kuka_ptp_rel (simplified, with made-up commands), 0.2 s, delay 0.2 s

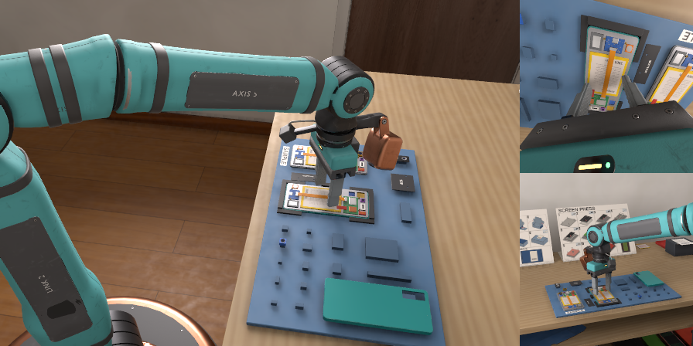R joints -32 -11 117 0 75 10, 459 247 38, 0 0 -100, -38 93 0, 55. Camera 400 -477 666, -8 77 -64, 99 11 2

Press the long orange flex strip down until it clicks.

PTP_REL {A1 0.55, A2 0.60, A3 -0.36, A4 0.10, A5 -0.27, A6 -22.71}
